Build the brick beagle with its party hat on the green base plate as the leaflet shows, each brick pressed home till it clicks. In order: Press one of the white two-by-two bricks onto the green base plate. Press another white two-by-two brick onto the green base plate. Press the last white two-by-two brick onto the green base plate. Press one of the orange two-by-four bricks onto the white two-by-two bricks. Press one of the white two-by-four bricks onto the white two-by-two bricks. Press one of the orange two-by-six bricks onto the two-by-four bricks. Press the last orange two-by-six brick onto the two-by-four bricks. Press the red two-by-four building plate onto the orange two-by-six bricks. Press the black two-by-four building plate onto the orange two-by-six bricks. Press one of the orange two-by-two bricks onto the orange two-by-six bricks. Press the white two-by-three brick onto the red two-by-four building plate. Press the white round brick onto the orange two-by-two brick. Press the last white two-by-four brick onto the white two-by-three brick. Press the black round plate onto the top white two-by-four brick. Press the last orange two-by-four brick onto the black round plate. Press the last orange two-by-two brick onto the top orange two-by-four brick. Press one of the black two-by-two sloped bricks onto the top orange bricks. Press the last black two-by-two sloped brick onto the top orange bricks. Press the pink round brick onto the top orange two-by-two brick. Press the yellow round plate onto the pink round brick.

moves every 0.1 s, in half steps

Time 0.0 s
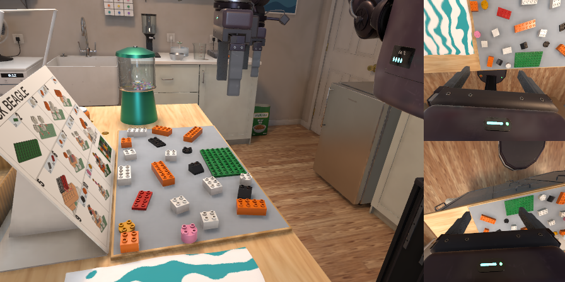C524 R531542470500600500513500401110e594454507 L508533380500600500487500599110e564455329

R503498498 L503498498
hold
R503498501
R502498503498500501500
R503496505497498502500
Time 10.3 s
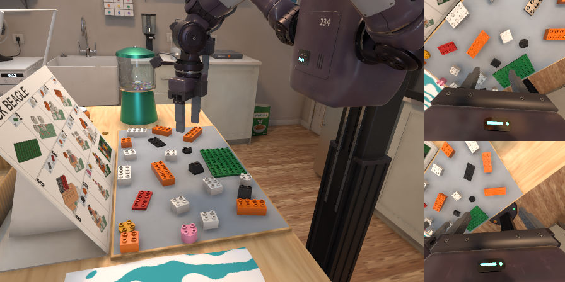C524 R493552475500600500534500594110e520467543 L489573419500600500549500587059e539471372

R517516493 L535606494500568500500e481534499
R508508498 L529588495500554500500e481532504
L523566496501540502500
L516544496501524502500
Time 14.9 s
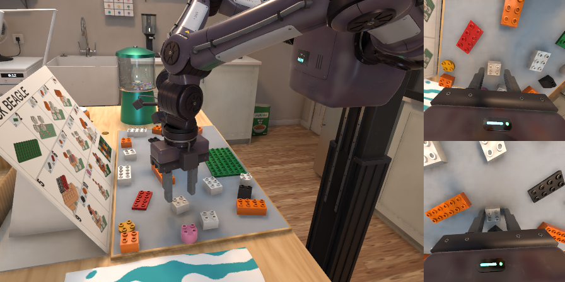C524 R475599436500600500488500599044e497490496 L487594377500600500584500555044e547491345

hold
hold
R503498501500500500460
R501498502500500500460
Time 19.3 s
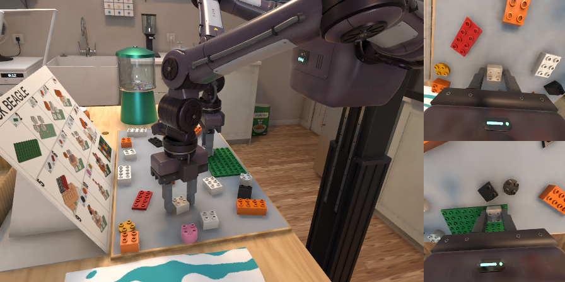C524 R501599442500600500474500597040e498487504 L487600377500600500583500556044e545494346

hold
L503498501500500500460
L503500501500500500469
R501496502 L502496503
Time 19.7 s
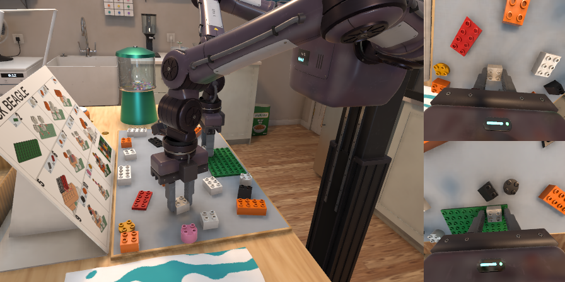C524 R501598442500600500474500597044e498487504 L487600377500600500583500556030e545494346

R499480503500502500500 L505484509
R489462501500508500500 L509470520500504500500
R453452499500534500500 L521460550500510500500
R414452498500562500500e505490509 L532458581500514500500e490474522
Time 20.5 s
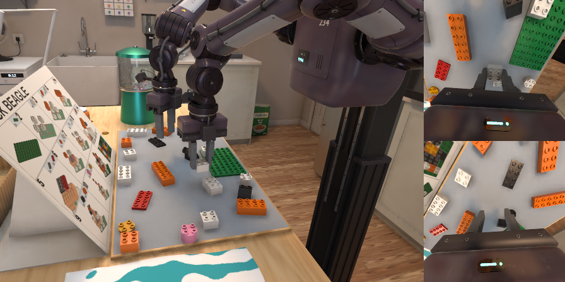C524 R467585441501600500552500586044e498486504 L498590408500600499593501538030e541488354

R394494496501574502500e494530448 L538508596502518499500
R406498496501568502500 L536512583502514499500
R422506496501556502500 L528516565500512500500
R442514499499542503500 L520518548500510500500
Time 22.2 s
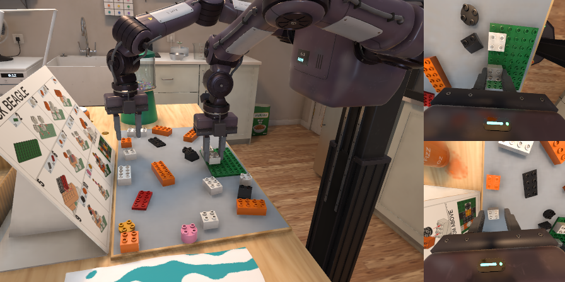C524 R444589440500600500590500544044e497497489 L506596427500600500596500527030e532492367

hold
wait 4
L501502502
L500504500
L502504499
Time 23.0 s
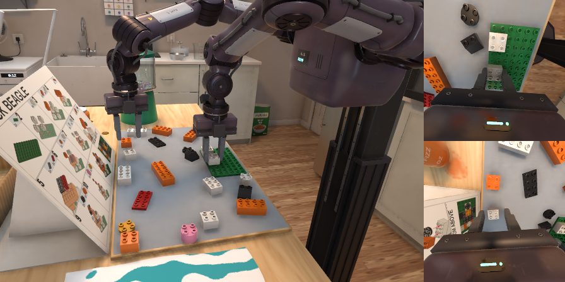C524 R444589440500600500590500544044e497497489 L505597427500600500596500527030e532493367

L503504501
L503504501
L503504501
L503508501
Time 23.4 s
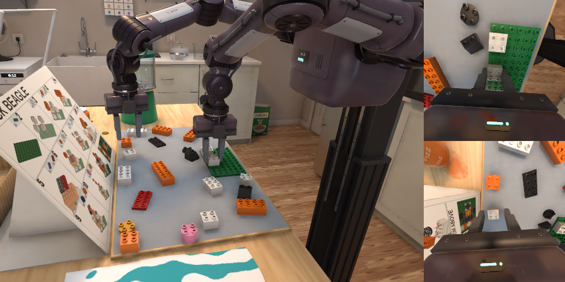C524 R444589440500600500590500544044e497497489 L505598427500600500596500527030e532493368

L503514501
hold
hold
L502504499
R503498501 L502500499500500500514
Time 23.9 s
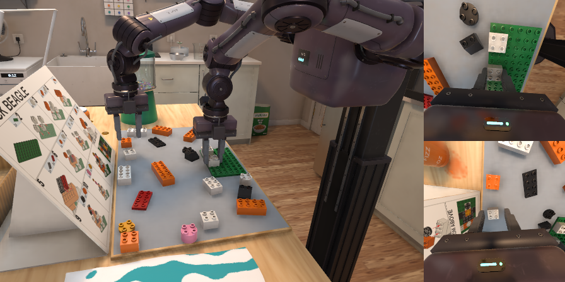C524 R444589440500600500590500544044e497497489 L505598427500600500596500527030e531494368

L502498499
hold
hold
R504498500 L504494500
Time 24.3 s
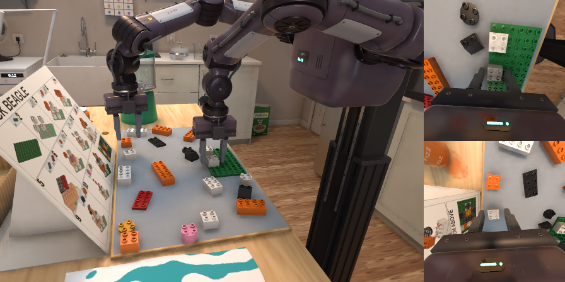C524 R443589440500600500590500544044e497497489 L505598427500600500596500527044e532494368

R507498492 L504476500
R510500481 L501458490
R511510475 L500454447e530468455
R511522475 L499458402e550468426
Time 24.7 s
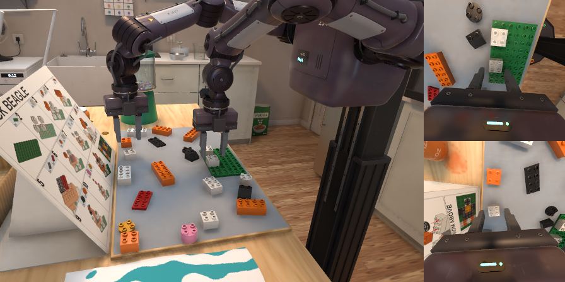C524 R444590437500600499590500545044e498498486 L505591422500600500596500527044e535489363

R510522481 L498470379e560478415
R507516492 L497484373e563488421
R503506501 L499494372e563494429
L498498375500502500500e562500439
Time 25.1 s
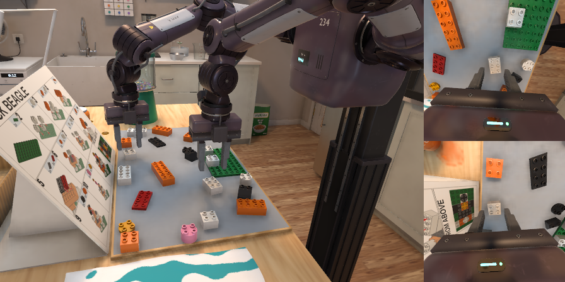C524 R445593434500600500590500544044e498501484 L504587398500600500596500527044e550485345

L497506382e555506451
L499512393
L497516414e531528469
L498520436e518532478
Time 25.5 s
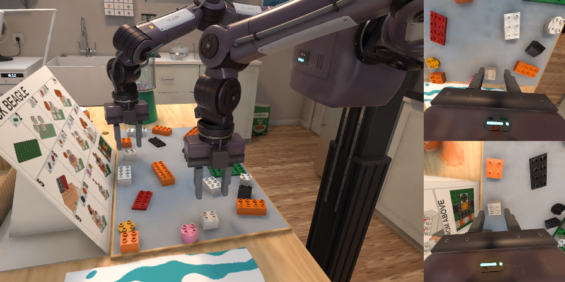C524 R445593434500600500590500544044e498501484 L504589370500600501597500526044e561488335

L500520463
L500516484
L501508497
hold
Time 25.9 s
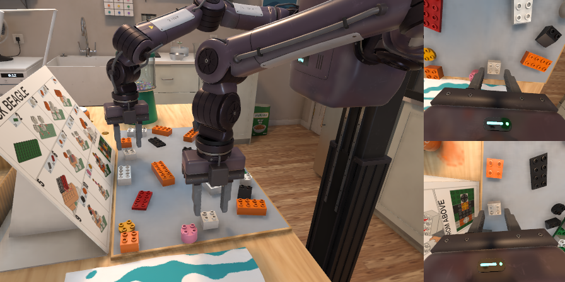C524 R445593434500600500590500544044e498501484 L503593365500600500597500526044e563491333

hold
hold
hold
hold
L501498506
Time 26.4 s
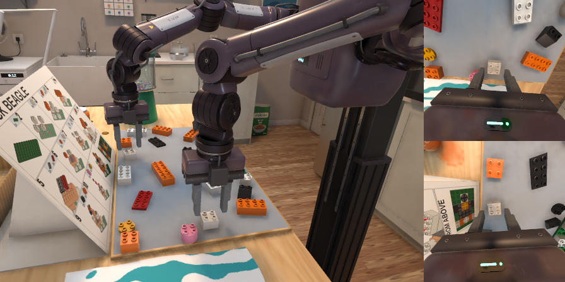C524 R445593434500600500590500544044e498501484 L503593365500600500597500526044e563491333

hold
hold
hold
R503518505
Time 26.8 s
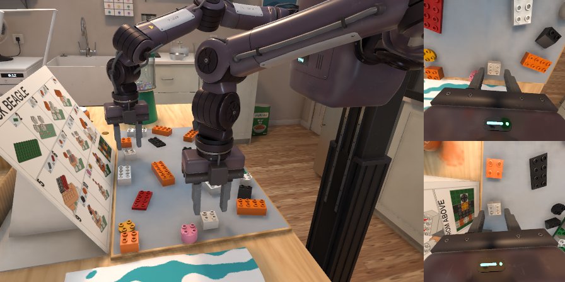C524 R445593434500600500590500544044e498501484 L503593365500600500597500526044e562491333

R503536505500502500500
R503532505
R502518503500500500460
R503508505500500500460
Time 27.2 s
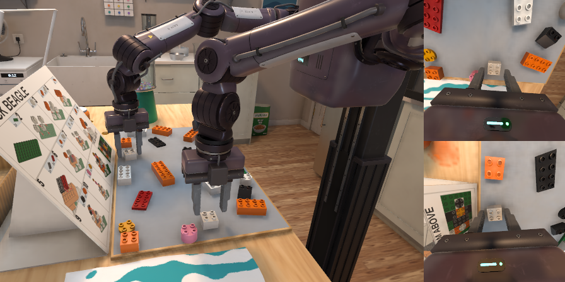C524 R445600434500600500590500544044e498505482 L503593365500600500597500526044e563491333

R505500504500500500460
hold
hold
R505498504500500500465
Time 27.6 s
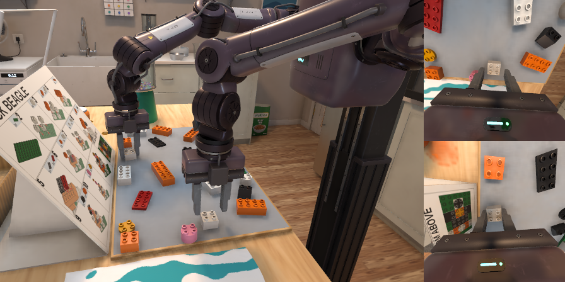C524 R445600434500600500590500544031e498505482 L503593365500600500597500526044e563491333

hold
hold
R505496504
R515484505
R531472510500502500500
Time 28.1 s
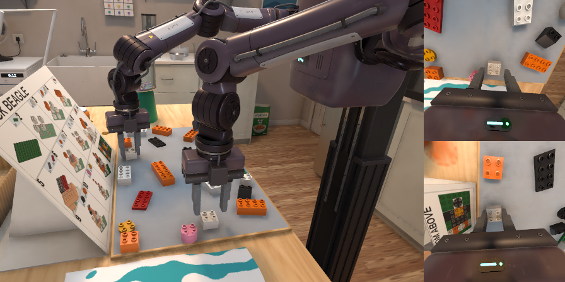C524 R446599434500600500590500544030e498504484 L503593365500600500597500526044e563491333

R563464515500506500500
R594462520500508500500
R612466524500508500500
R620474521500508500500e500478564
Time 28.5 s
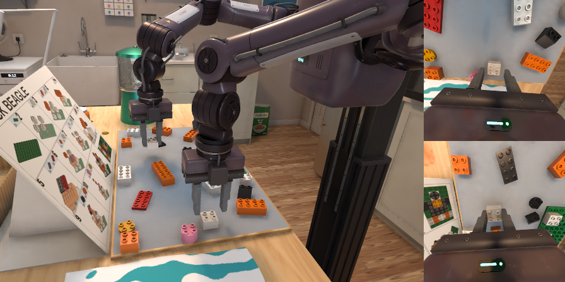C524 R464591438499600500592501539030e496497501 L503593365500600500597500526044e563491333

R622482520499508498500e504474548
R625488521499508498500e508468535
R626494523501510497500e507480524
R623500522501510497500e502498520
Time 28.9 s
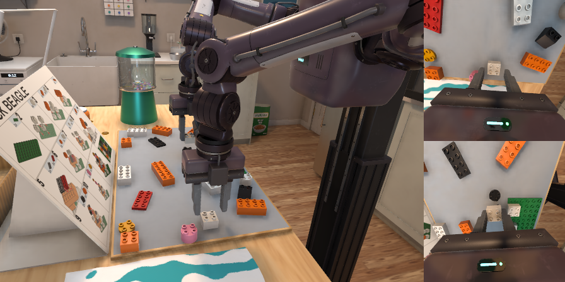C524 R491588442499600500594501533030e497491511 L503593365500600500597500526044e562491333

R614508523501508497500e499510510
R603516520499508498500e498512501
R580526515500506500500e495518491
R559532510502504499500
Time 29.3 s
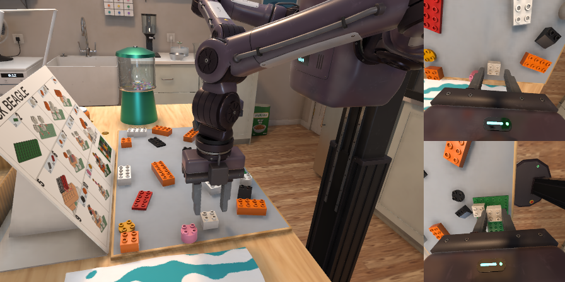C524 R512592446499600500596501527030e497493512 L503593365500600500597500526044e562491333

R533528506
R514520504
R505510504
hold
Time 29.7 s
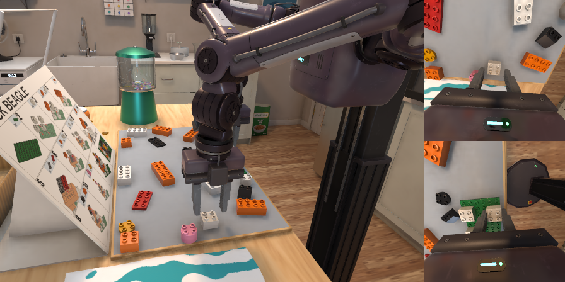C524 R517596447500600500596500526030e496497510 L503593365500600500597500526044e562491333

hold
hold
hold
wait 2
R500500500
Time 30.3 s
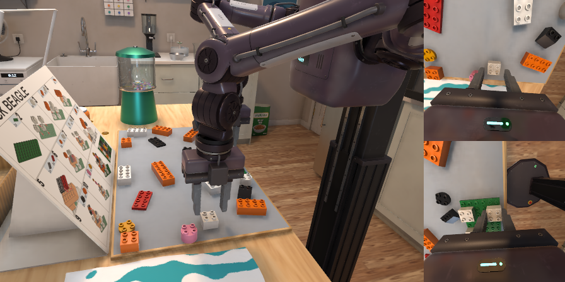C524 R517596447500600500596500526030e496497510 L503593365500600500597500526044e562491333

hold
hold
R501498502
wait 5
R503502501
R503506501
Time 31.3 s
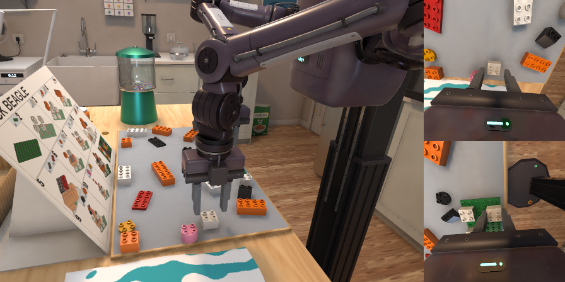C524 R517596447500600500596500527030e496497510 L503593365500600500597500526044e562491333

R501506502
R501504502
R501502502
R501504502
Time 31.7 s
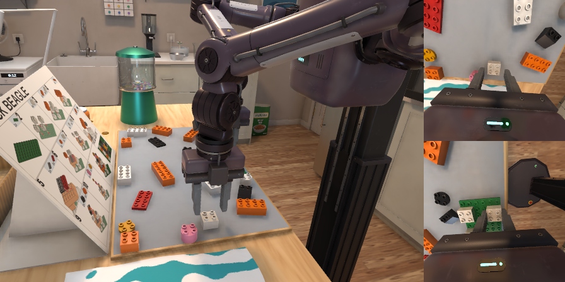C524 R517598446500600500596500527030e496497509 L503593365500600500597500526044e562491333

R501510502
R501514502
hold
hold
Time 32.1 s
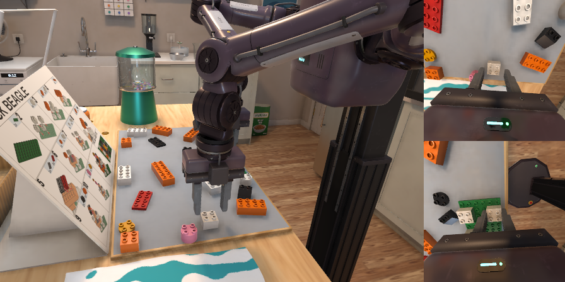C524 R517598446500600500596500527030e495498509 L503593365500600500597500526044e562491333

R501504502 L501518502
R501500502 L499534503e486524503
L499532503e492532498
R501498502498500501514 L501518502500500500460e495524498
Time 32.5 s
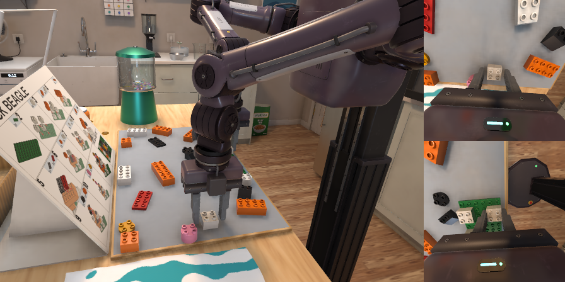C524 R517598446500600500596500527030e496498509 L503599365500600500597500526044e561495333

L503506501500500500460
L503500501498500501460
hold
L502498503500500500500
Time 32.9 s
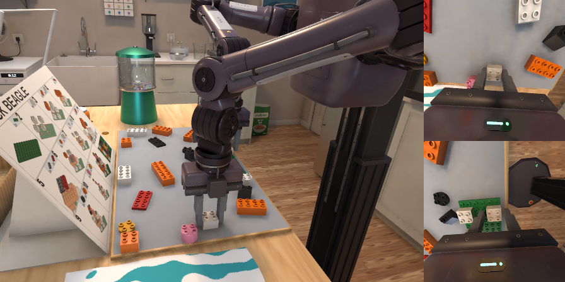C524 R516598446499600500596501527044e496498510 L503600365500600500597500526031e561497333

L501498502500500500467
R501496502 L502496503
R502478503 L504486511
R495456507500496500500 L509474527
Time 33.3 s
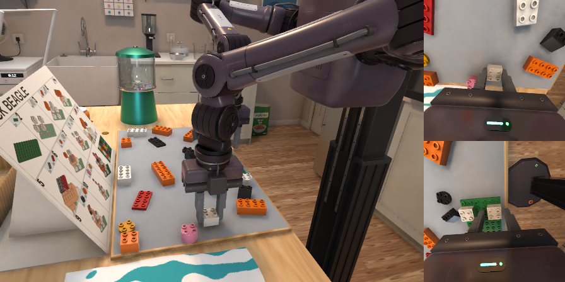C524 R516595447499600500596501527044e496497510 L503598367500600500597500526030e561496333

R468436525500482500500e515450542 L519466558
R438422544500468500500e528424562 L526466591
R418422558500460500500e537428573 L529472608
R412428564502456499500e536452567 L530480614
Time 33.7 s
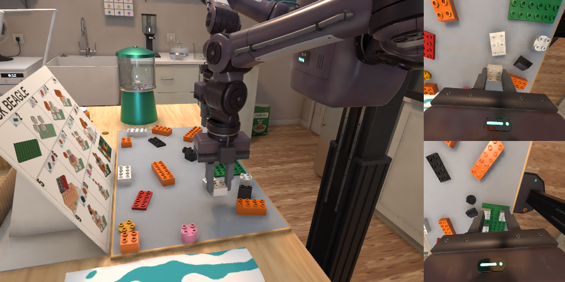C524 R502579456499600500587501550044e501483523 L509592386499600500597501526030e557493336

R408434564502454499500e533470562 L532488613
R405440563500452500500e530474549 L531492611
R403444564500450500500 L533496610
R403446564501450502500 L532500608
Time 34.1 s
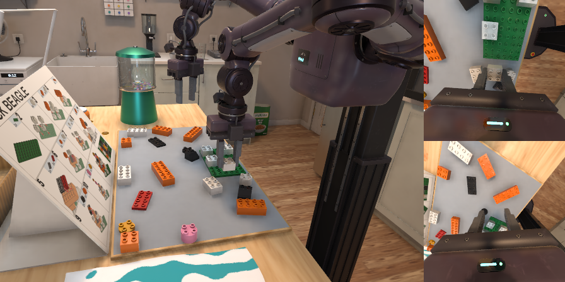C524 R480566470500600499563500578044e508477535 L515591411500600499597500526030e544493347

R402454567501450502500 L531506600
R406472565501450502500 L526510586
R432524546501464502500e490506487 L520516567e466512554
R463578523503480501500e476534486 L516518548e475510542
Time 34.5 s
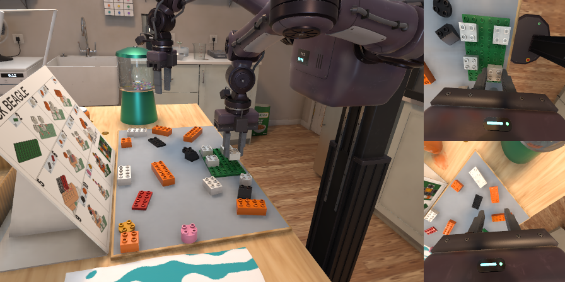C524 R462566482500600499537500593044e510476537 L520594429500600499597500526030e534495362

R488606507503490501500 L513518527
R499608498 L506514510
R505590497 L503508501
R507570496e483550498
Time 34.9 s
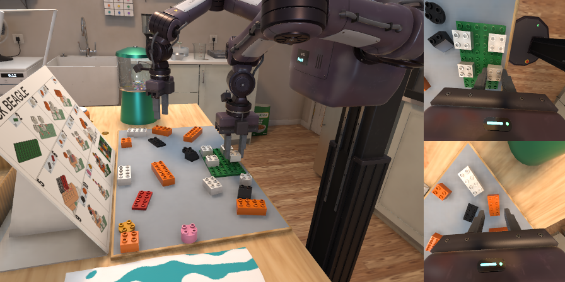C524 R461588483500600500534499594044e505486535 L520596431500600500597500526030e532498365

R505548497e488546502
R504528500e492528498 L503498501
R502512499e495512496
hold
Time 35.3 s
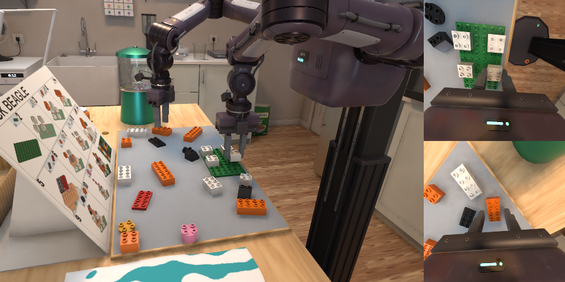C524 R461593483500600500534500594044e503493536 L521596432500600500597500526030e532498365

hold
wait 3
R503498498 L502500496
R504496495 L504500495
hold
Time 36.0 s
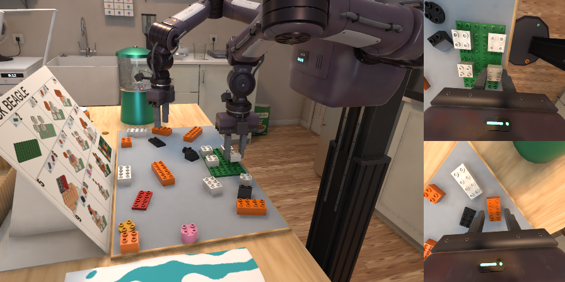C524 R461593482500600500534500594044e503493535 L521596431500600500597500526030e532498365

R503498498
hold
hold
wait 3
L501502497
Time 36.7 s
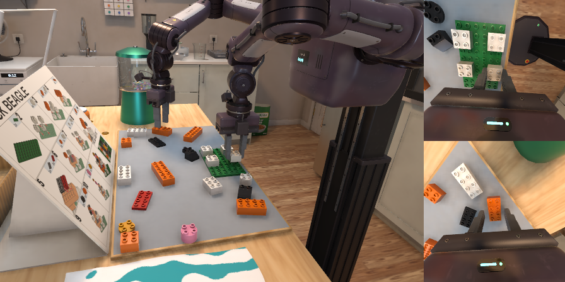C524 R461593482500600500534500594044e503493535 L521596431500600500597500526030e532498365

L499506498
L501506497
L502504499
L502502499
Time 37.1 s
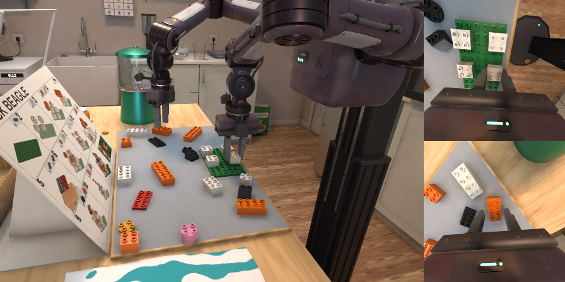C524 R461593482500600500534500594044e503493535 L520598431500600500597500526030e532499365

L503504498
L503508498
L503512498
L503512498
